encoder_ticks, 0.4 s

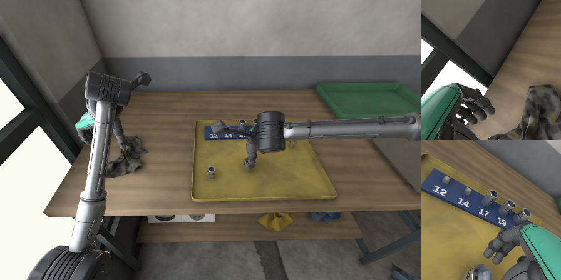R joints 99 44 -110 117 45 -75 99, 490 -127 58, 0 0 -100, 97 -25 0, 43, tips 15 18 124, 24 76 126, 6 76 125, -10 40 66, -21 39 60. L joints 31 2 -8 109 -32 -115 48, 507 264 114, 0 1 -100, -50 -87 -1, 60, tips 15 -9 124, 21 -84 126, 4 -85 125, -12 -85 122, -28 -87 109. Torso joints 270. Base. Head -1 39. Camera 127 -1 487, 71 -1 -70, -1 -100 0
3173,2551,792,3378,2563,1194,3172,43,15,18,124,24,76,126,6,76,125,-10,40,66,-21,39,60,2406,2072,1957,3290,1684,740,2594,60,15,-9,124,21,-84,126,4,-85,125,-12,-85,122,-28,-87,109,270,0,0,2048,2041,2492

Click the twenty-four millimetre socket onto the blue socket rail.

3146,2540,756,3354,2518,1245,3177,31,15,24,124,24,68,126,6,68,125,-10,40,66,-21,39,59,2405,2071,1957,3289,1684,741,2594,60,15,-9,124,21,-85,125,4,-84,126,-12,-85,121,-28,-87,109,271,0,0,2048,2040,2490
